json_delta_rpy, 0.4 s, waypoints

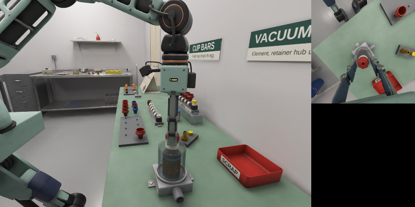R 583 -94 170, 0 0 -100, 27 96 0, 50. Camera 490 -461 366, 12 95 -29, 99 -12 0

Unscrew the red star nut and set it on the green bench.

{"arm": {"position": {"x": 0.1, "y": -0.3, "z": -0.1}, "rotation": {"roll": 0.0, "pitch": 0.0, "yaw": 0.2}, "grip": 0.18}}
